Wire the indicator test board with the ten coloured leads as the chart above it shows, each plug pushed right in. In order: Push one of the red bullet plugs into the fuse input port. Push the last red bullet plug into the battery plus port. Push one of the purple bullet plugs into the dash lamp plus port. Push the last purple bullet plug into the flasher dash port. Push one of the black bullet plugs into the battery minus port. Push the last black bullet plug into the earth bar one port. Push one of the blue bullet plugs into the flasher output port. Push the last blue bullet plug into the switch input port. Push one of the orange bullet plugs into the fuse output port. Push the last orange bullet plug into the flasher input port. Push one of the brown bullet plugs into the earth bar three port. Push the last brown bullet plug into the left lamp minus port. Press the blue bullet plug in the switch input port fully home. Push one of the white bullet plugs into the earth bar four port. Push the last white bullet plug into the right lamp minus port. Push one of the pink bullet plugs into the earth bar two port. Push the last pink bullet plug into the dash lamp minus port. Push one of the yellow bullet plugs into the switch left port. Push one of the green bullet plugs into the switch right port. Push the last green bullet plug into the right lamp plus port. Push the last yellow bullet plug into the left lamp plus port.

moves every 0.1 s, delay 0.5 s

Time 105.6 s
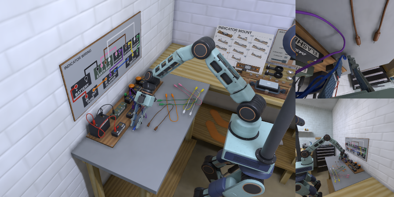C539 R484744492467577445585499448023e566630507

hold
hold
hold
hold
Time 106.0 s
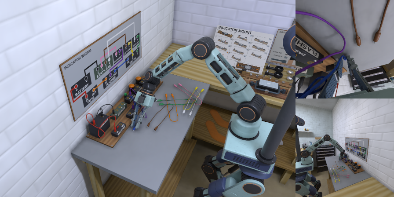C539 R483744492467577445585499448012e566630507

R501493501
R502485502501500500500
R504471505505498499500
R506460507510495498500
R510453512513494497500
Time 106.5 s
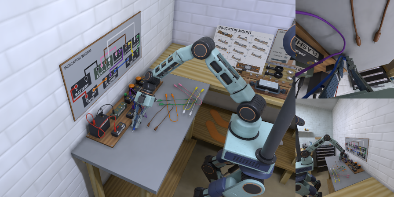C539 R484744492467577445585499448011e566630507

R516452518515494496500
R522459526515494496500
R527468532515493496500
R530478538515493496500
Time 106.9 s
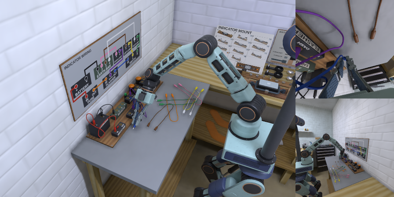C539 R485732494469581450587502450011e570622501

R532485540515494496500
R534488541515494496500
R534489540515493496500
R534489540515493496500
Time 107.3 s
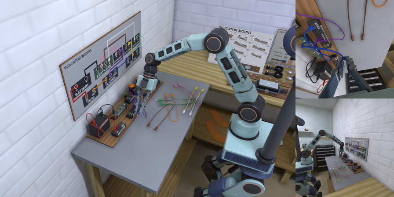C539 R494715505477592467591508460011e579611491

R533489541515494496500
R530490543515494497500
R524492546515494497500
R506498546515494496500
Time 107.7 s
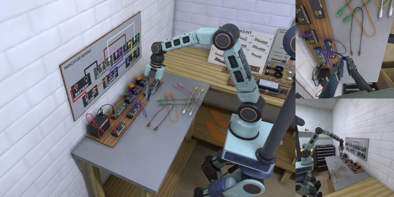C539 R508709523483598487595512471011e586606487

R486504544516494496500
R468512537517494496500
R459519526516494497500
R459530519516494497500
